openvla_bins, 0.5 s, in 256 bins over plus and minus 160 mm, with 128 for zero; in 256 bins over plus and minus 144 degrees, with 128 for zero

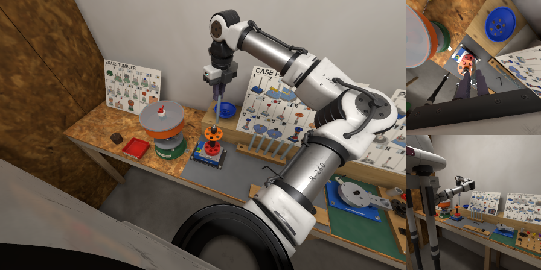R 60 -150 569, 0 64 77, 85 -41 33, 14. Base. Camera 670, 0 -64 -77

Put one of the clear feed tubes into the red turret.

107 146 119 128 125 124 21 128 128 128
